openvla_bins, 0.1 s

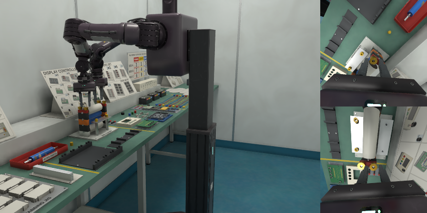R -372 -53 1706, 1 97 22, -98 -4 21, 30. L -404 -11 1531, 0 97 23, -98 5 -21, 30. Base. Camera 525, -1 -97 -22

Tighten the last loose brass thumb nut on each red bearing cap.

128 129 128 127 86 120 70 128 128 128 128 88 118 70 128 128 128
